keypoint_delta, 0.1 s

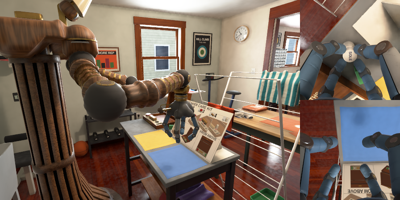R 139 347 718, -1 100 -1, 37 1 93, 75, tips 0 -48 179, 48 0 179, 0 47 179, -47 0 179. L 262 480 1242, 5 99 -13, 41 -14 -90, 30, tips 0 24 179, 25 0 179, 0 -25 179, -26 0 179. Base. Camera 539, -1 22 98, 100 3 0

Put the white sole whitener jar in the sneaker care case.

R500500500502500504498500496t500500500i500500500m500500500r500500500 L500511498495503515509498485t500494500i488500500m500512500r512500500 B500500500
